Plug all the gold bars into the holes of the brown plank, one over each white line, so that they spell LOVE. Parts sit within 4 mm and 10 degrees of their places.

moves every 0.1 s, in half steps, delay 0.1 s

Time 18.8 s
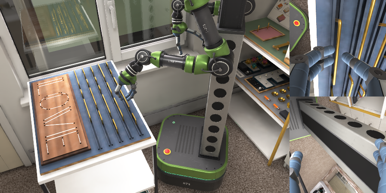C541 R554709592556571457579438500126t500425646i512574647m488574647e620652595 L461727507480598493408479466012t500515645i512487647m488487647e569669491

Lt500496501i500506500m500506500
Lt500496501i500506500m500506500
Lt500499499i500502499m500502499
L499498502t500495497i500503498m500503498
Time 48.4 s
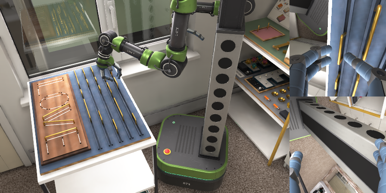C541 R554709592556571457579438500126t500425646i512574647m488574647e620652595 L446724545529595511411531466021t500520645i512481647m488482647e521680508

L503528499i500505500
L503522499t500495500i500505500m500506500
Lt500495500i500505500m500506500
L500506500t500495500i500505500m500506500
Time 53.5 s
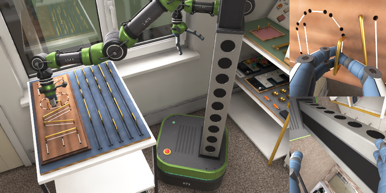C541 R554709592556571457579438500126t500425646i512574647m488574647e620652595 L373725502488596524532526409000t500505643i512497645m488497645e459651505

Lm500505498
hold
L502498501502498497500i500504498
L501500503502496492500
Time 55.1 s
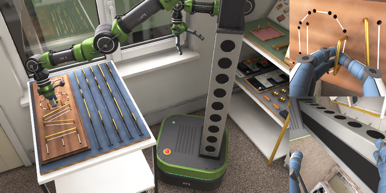C541 R554709592556571457579438500126t500425646i512574647m488574647e620652595 L373726503495596527539527412000t500505643i512497645m488497645e451641504

L502500501
hold
L502502501
L503504499
L503504499
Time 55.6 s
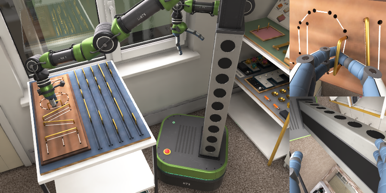C541 R554709592556571457579438500126t500425646i512574647m488574647e620652595 L373726503495596527539527412000t500505643i512497645m488497645e451640504

L503504499
L502502501
L502502501
Lm500505498
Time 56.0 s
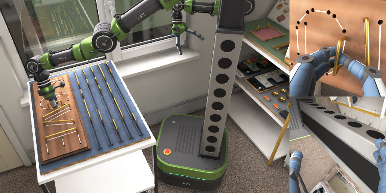C541 R554709592556571457579438500126t500425646i512574647m488574647e620652595 L373727503495596527539527412000t500505643i512497645m488497645e450639504

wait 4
Lt500497499i500502499m500503498
Lt500502501i500497501m500497500
Lt500507502i500492502m500492501
Lt500508503i500491502m500491502
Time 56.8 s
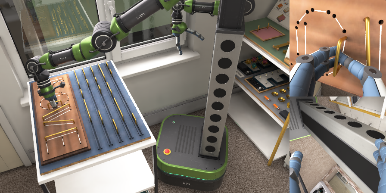C541 R554709592556571457579438500126t500425646i512574647m488574647e620652595 L373728503495596527539527412000t500506643i512495645m488496645e450639504

Lt500507502i500493501m500493501
hold
hold
hold
hold
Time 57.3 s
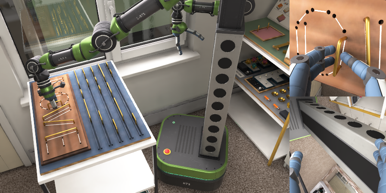C541 R554709592556571457579438500126t500425646i512574647m488574647e620652595 L373728503495596527539527412009t500513646i512487646m488488646e450639504

hold
L502498501
L501496503
L502492501
L503486499
L506482499
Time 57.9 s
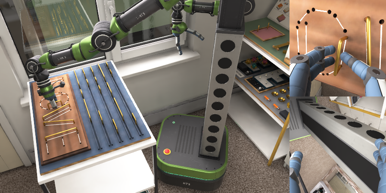C541 R554709592556571457579438500126t500425646i512574647m488574647e620652595 L372727503495596527539527412009t500513646i512487646m488488646e449638504

L505478496
L507480497
L504484498
hold
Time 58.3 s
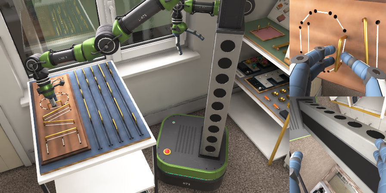C541 R554709592556571457579438500126t500425646i512574647m488574647e620652595 L373724502495596527539527412009t500513646i512487646m488488646e452642504

hold
hold
Lt500502500i500499500m500498500
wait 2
Li500499500
L503496499
L504486498
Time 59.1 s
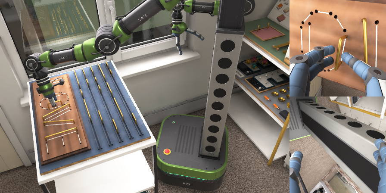C541 R554709592556571457579438500126t500425646i512574647m488574647e620652595 L373724502495596527539527412012t500515646i512486646m488486646e452642504

L503478495
hold
L504488498
hold
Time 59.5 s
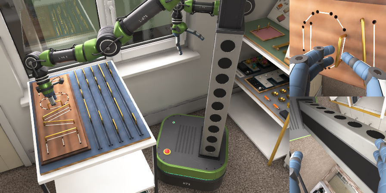C541 R554709592556571457579438500126t500425646i512574647m488574647e620652595 L373721502495596527539527412012t500515646i512486646m488486646e453644504

hold
hold
L503496502491506504500t500498500i500501500m500501500
L502496504483510508500t500494500i500505500m500505500
L504498505
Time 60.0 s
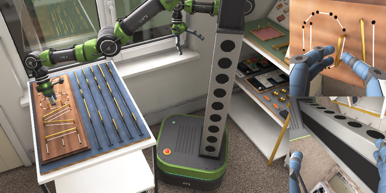C541 R554709592556571457579438500126t500425646i512574647m488574647e620652595 L373721501495596527539526412012t500515646i512486646m488486646e454645504

L504502505490506505500t500494500i500505500m500505500
L502510501t500494500i500505500m500505500
L504520498i500505500m500505500
L505528496500500500500t500499500i500501500m500501500
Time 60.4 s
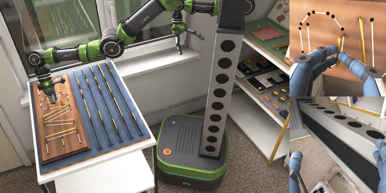C541 R554709592556571457579438500126t500425646i512574647m488574647e620652595 L373722502493598520534521408000t500508646i512491647m488491647e456648506

L507532497t500495497i500504498m500504498
L507526497
Lt500495498i500504499m500504499
Li500504499m500504499
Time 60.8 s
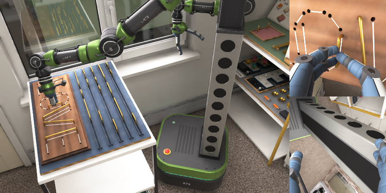C541 R554709592556571457579438500126t500425646i512574647m488574647e620652595 L373725501492598520534521408000t500505645i512493646m488493646e456647506

hold
hold
L506506499t500497499i500504499m500503499
L506496499t500499500i500501500m500501500
L506486501t500501500i500499500m500499500
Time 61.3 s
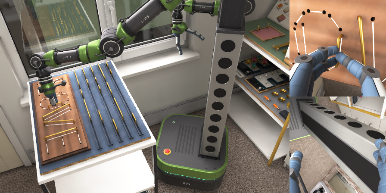C541 R554709592556571457579438500126t500425646i512574647m488574647e620652595 L374725501492598520534521408000t500505645i512493646m488493646e456647506

L508474502500504500500t500502500i500498500m500498500
L517466515500514500500t500504500i500496500m500496500
L530462532502528501500t500511500i500490500m500490500
L554472561504552500500t500513500i500490500m500490500
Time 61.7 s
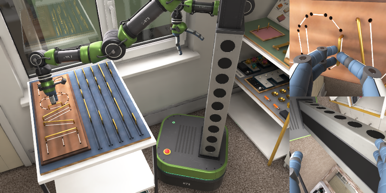C541 R554709592556571457579438500126t500425646i512574647m488574647e620652595 L375721502493598520531521407000t500507645i512491646m488491646e458650506

L574484585504574500500
L592494606507594500500t500506501
L601498618507604500500
L607498624508610498500
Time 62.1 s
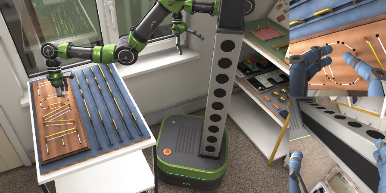C541 R554709592556571457579438500126t500425646i512574647m488574647e620652595 L386719516502597524491524403020t500519645i512482646m488482646e470661510

L609500625507612497500
L609504625507612497500
L605510623505608496500
L595516610505598496500
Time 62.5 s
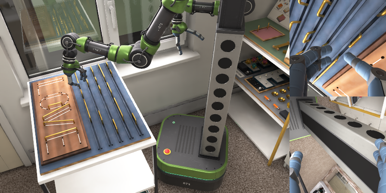C541 R554709592556571457579438500126t500425646i512574647m488574647e620652595 L404719536518596521437527427021t500520646i512482646m488482646e486670515

L581520594503584495500
L558520566503560495500
L536518541502536497500
hold
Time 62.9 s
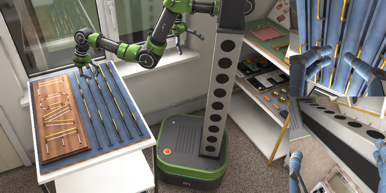C541 R554709592556571457579438500126t500425646i512574647m488574647e620652595 L416722551528595511412530462021t500520646i512482646m488482646e495673518

L507506507503506499500
hold
hold
L501498498500500500500
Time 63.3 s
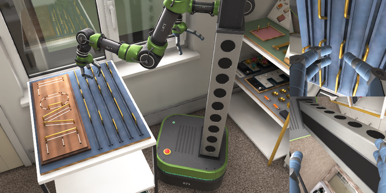C541 R554709592556571457579438500126t500425646i512574647m488574647e620652595 L418723552529595511411531467021t500520646i512482646m488482646e496674518

hold
L503504499t500494500i500504501m500504501
L502516501
L502524501t500494499i500504500m500504500
L500524500t500494500i500506500m500506500
L501518498t500494500i500506500m500506500
